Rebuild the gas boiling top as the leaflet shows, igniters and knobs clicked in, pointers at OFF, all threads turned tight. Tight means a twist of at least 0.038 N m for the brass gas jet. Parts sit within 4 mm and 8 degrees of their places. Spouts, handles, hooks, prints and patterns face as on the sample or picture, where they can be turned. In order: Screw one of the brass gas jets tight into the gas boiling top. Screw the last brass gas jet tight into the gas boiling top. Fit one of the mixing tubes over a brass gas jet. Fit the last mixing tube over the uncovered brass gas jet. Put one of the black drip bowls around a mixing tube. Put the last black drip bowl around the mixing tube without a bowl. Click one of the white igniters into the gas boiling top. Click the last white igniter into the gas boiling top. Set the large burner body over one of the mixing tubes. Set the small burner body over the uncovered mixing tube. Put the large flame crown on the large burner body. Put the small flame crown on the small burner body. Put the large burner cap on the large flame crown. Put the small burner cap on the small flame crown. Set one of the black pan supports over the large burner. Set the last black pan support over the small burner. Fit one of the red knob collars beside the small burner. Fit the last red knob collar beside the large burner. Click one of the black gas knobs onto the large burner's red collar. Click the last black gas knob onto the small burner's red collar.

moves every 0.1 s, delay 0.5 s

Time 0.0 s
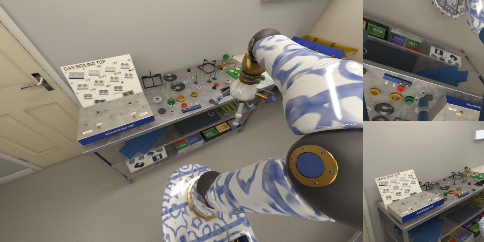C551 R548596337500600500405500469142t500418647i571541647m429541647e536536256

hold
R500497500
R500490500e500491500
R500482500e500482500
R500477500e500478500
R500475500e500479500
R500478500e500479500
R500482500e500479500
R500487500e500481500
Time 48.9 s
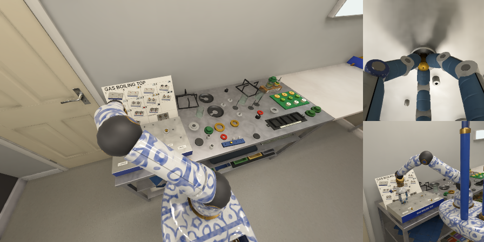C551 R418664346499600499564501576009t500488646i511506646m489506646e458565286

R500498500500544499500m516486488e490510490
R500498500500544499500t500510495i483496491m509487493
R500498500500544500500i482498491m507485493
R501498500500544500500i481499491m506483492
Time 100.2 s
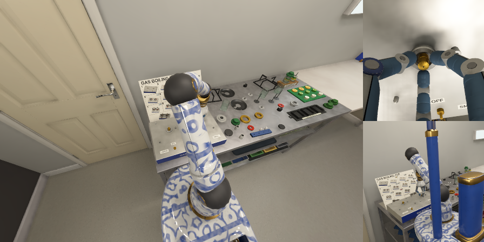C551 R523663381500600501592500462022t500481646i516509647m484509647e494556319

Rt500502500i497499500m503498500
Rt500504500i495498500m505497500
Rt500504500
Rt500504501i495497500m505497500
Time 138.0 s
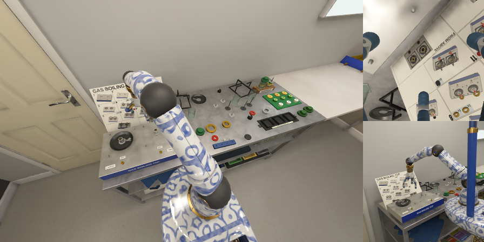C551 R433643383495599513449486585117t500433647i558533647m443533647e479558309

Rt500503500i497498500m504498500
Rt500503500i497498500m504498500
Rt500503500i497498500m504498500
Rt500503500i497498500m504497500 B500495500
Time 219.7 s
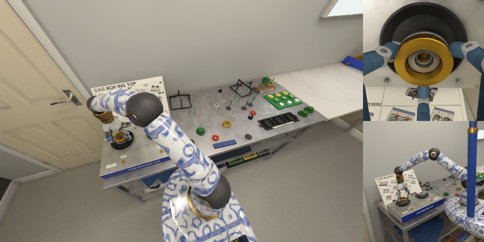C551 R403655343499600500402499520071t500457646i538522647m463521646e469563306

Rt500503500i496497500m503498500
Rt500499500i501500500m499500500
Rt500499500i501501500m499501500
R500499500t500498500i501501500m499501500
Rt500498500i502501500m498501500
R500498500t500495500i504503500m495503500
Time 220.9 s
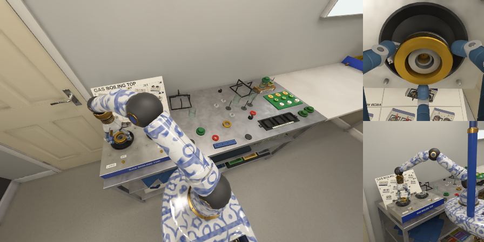C551 R403655344499600500402499520081t500451647i542524647m458524647e469563306

R552499514
R552500514
R551502513
R551504513
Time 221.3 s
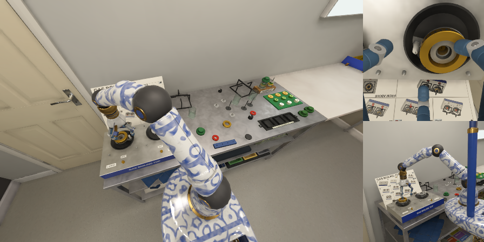C551 R411648346498600501402498520086t500449647i544526647m456526647e476557305

R551505513
R551505513
R551505514
R551506514
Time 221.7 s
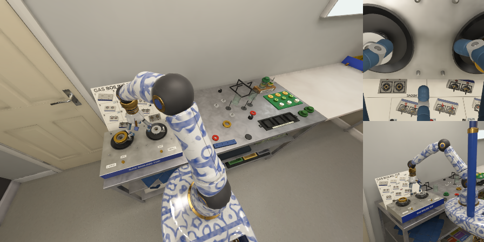C551 R436647352498600501402498520086t500449647i544526647m456526647e489548303

R551506513
R551506513500500499500
R551507513
R551507513
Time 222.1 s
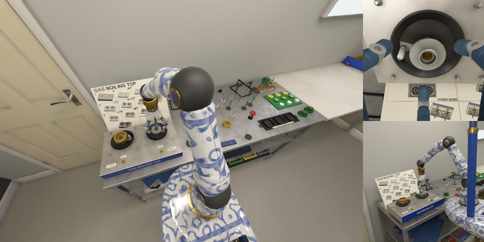C551 R459650358498600501402498520086t500449647i544526647m456526647e499544302

R551506513
R551506513
R550507513500499499500
R551507514
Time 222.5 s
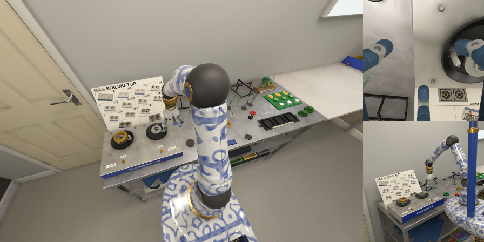C551 R479652363498600501402498520086t500449647i544526647m456526647e507543303

R551506514
R551506513
R551507513
R551508513
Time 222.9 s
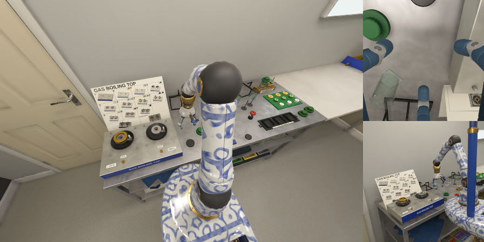C551 R504656370499600500402499519086t500449647i544526647m456526647e515543306

R551508513
R550509513e518513516
R550510513
R550511513
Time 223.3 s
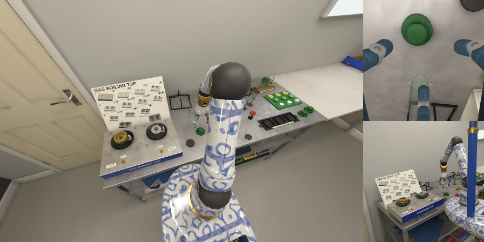C551 R527659376499600500402499518086t500449647i544526647m456526647e522546311

R550513513
R548516512
R543519511
R537521510
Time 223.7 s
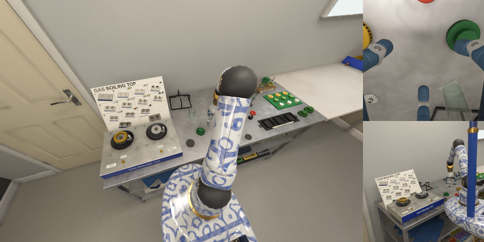C551 R550663382499600500402499518086t500449647i544526647m456526647e531551318

R523520506
R510516503
R502509501
hold
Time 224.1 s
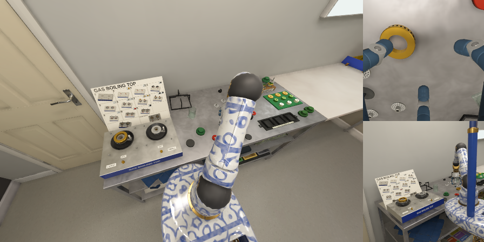C551 R572669388499600500402499519086t500449647i544526647m456526647e543560325

hold
hold
Rt500505500i496497500m504497500
hold
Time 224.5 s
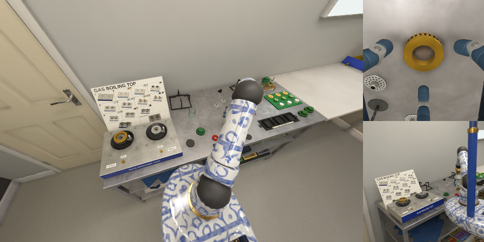C551 R580677390499600500402499519086t500449647i544526647m456526647e550569329

Rt500505500m504498500
Ri497498500m503499500
Rt500506499i492496499m508496499
Rt500502499i498499499m502499499
R500503500t500499500m499500500
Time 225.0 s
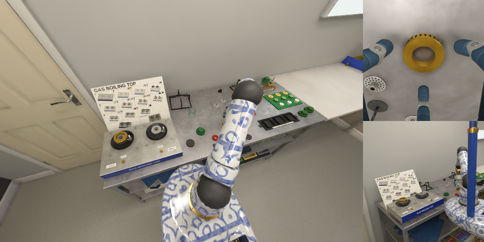C551 R580677390500600501402499519086t500449647i544526647m456526647e550569330

R500509500t500498500
R500512500i502501500
R500512500
R500510500
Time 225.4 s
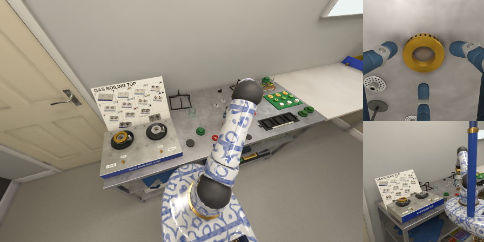C551 R580677390500600501402499519072t500456647i538522647m462522647e550569330

hold
hold
hold
Rt500505500i496498500m504498500
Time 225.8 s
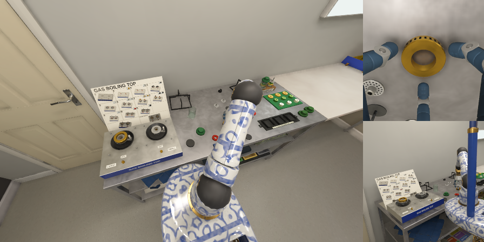C551 R580681390500600501402499519073t500455646i538522646m461522647e550571331

hold
Ri496498500m504498500
Rt500504500i496498500m504498500
Rt500504500i496498500m504498500
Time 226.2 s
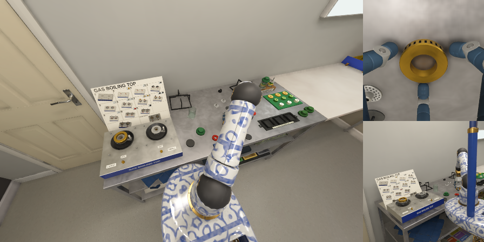C551 R580683390500600501402499519073t500455646i539522646m461522647e551572332

Rt500504500i496498500m504497500
Rt500499500i501500500m504497500
Rt500502499i497498499m503498499
Rt500507499i491495498m508495498
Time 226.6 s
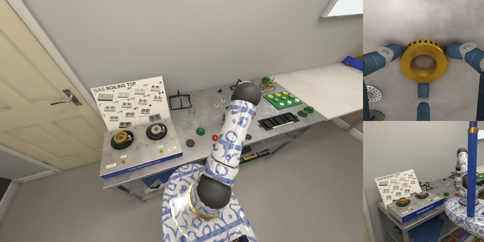C551 R580683390500600501402499519065t500460646i535520646m465520647e551572332

Rt500512497i486492496m513493495
R499496500t500512497i486492496m514492495
R499488500
R492479498m513492496
R479472494
R466471492
R458474490
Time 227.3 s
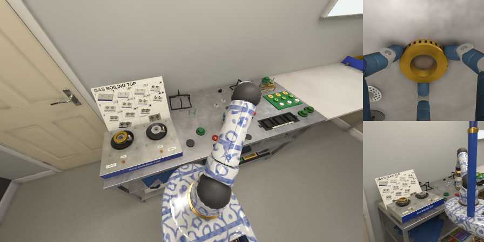C551 R580683390500600501402499519058t500463646i532519646m468518646e551572332

R454478489
R453481489
R452483488
R451484488
